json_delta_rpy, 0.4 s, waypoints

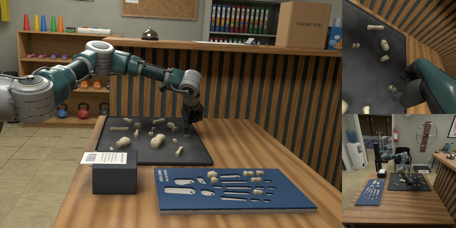R 401 -636 42, 0 0 -100, 94 -34 0, 9, tips 15 30 125, 15 64 125, 6 43 74, -10 40 66, -21 39 59. Base. Camera -770 -388 413, 96 -15 -26, -14 -99 6

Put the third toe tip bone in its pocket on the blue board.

{"arm": {"position": {"x": 0.2, "y": -4.2, "z": -13.4}, "rotation": {"roll": 0.3, "pitch": 0.4, "yaw": -1.6}, "thumb": {"thumb_x": 0.1, "thumb_y": 1.5, "thumb_z": 0.0}, "index": {"index_x": 0.1, "index_y": -0.4, "index_z": 0.0}, "middle": {"middle_x": -0.1, "middle_y": 0.1, "middle_z": 0.2}, "ring": {"ring_x": -0.1, "ring_y": -0.1, "ring_z": 0.0}, "little": {"little_x": 0.3, "little_y": 0.0, "little_z": 0.0}}}
